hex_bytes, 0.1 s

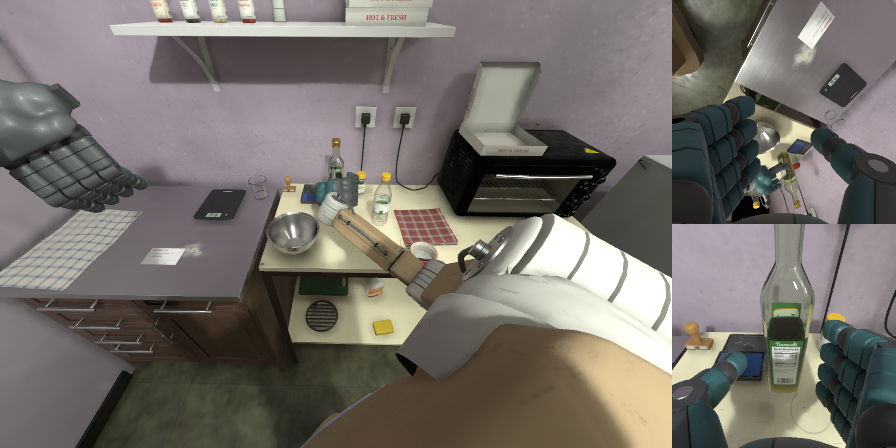R -2 510 767, 2 33 94, 100 -1 -2, 88, tips 0 -59 181, 43 55 184, 14 55 184, -14 55 184, -43 55 184. L -447 246 407, 10 93 36, -56 -25 79, 64, tips 0 47 180, 43 -43 183, 14 -43 183, -14 -43 183, -43 -43 183. Camera 641, 0 68 74, 100 0 0

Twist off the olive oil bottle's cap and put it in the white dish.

7FA81186880080080076D80082C8008007C98008007C98008007C98008007C98007B681881882F82A7DF96C800800800800800800800800800800800800800800800
